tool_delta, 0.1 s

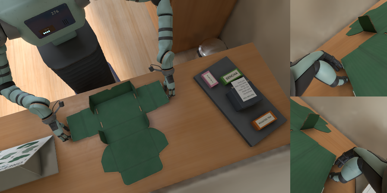R -430 963 154, 21 97 -9, 33 -15 -93, 24, tips 13 21 105, 17 58 105, 3 58 105. L 93 964 376, -8 97 -21, -44 15 89, 25, tips 13 -20 104, 17 -58 105, 3 -58 105. Base. Camera 983, -3 94 34, 100 3 0

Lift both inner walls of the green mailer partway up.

R506499497487505510501t501500500i501500500m500499501 L506501496513506490501t500500500i501500500m500500500 B500500500
